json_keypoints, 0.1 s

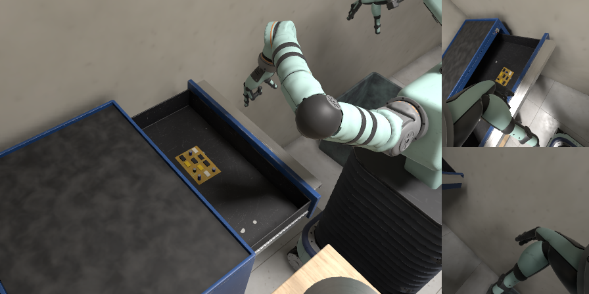R 367 3 1127, -7 0 -100, 100 0 -7, 81, tips 13 -10 103, 18 89 104, 3 90 105. L 409 363 1007, -10 -39 -91, -22 -89 40, 57, tips 13 8 104, 12 -87 104, 5 -36 62. Camera -149 1050 1824, 45 -45 -77, -64 -76 7
{"right": {"points": [375.8, 3.2, 1246.9, 317.3, 2.7, 1130.6, 417.6, 2.8, 1123.7], "thumb": [12.6, -10.3, 103.3], "index": [17.8, 89.0, 104.3], "middle": [3.4, 89.6, 105.3]}, "left": {"points": [421.2, 409.8, 1116.4, 400.3, 328.5, 1022.3, 417.4, 397.3, 991.0], "thumb": [12.7, 8.3, 103.7], "index": [12.5, -87.3, 104.4], "middle": [5.2, -36.3, 62.1]}}

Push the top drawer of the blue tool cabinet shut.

{"right": {"points": [376.1, 3.3, 1246.7, 317.6, 2.9, 1130.5, 418.0, 3.0, 1123.5]}, "left": {"points": [423.8, 376.7, 1094.1, 397.6, 289.6, 1006.7, 417.2, 355.3, 970.0], "thumb": [12.6, 8.7, 103.5], "index": [12.5, -87.4, 104.6], "middle": [5.2, -36.3, 62.2]}}
